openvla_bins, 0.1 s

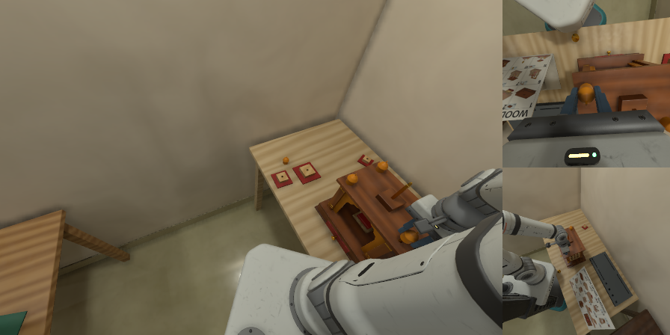R 414 179 512, 0 60 80, -39 -74 55, 30. Base. Camera 819, 0 -59 -81

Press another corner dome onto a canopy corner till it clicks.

129 130 130 128 128 128 0 128 128 128
